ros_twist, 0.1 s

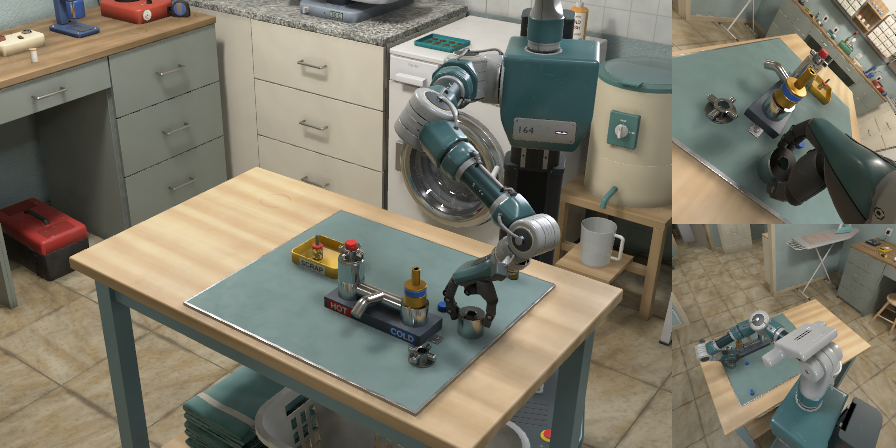R 571 -74 46, -1 0 -100, -31 -95 0, 48, tips 15 12 124, 24 75 126, 6 76 125, -10 43 56, -22 42 51. Base. Camera 2014 59 1001, -85 -23 -47, -26 97 -1

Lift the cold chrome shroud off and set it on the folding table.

twist: {linear: {x: 0.000, y: 0.000, z: 0.000}, angular: {x: 0.00, y: 0.00, z: 0.00}}
gripper: {position: 0.054}
thumb: {thumb_x: 0.000, thumb_y: -0.020, thumb_z: 0.000}
index: {index_x: 0.000, index_y: 0.030, index_z: 0.000}
middle: {middle_x: 0.000, middle_y: 0.030, middle_z: 0.000}
ring: {ring_x: 0.000, ring_y: 0.000, ring_z: 0.000}
little: {little_x: 0.000, little_y: 0.000, little_z: 0.000}
cmd_vel: {linear: {x: 0.000, y: 0.000}, angular: {z: 0.00}}
